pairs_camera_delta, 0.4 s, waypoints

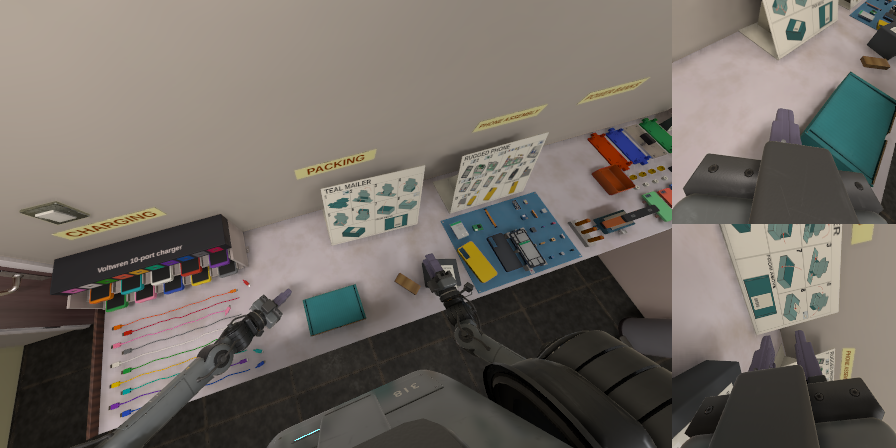R 349 134 842, -26 -77 58, -7 -58 -81, 30. L -179 256 825, 56 -40 72, 75 61 -24, 0. Base. Head -20 69. Camera 1848, 0 -36 -93

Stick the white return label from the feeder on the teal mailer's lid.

R: position x=+1 y=+1 z=+0 rotation rx=-0.1 ry=+0.0 rz=+0.0 | L: position x=+1 y=+1 z=+0 rotation rx=+0.0 ry=+0.0 rz=+0.0 | base forward=-53 left=+12 turn_left=-8.0
